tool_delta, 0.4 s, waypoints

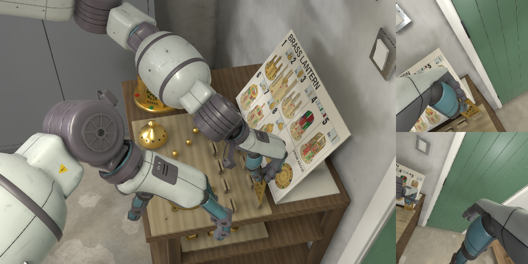R -22 681 405, 0 100 -1, 99 0 -13, 119, tips 21 -14 152, 30 130 154, 6 130 155. L 185 966 701, 5 100 1, -98 5 -22, 0, tips 22 -48 153, 30 -65 155, 6 -66 154. Base. Camera 1109, 1 75 66, 100 -2 0

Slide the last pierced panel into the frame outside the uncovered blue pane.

R500500500t500500500m500500500 L365553450501498539500t502479492i499514494m501507497 B500500500
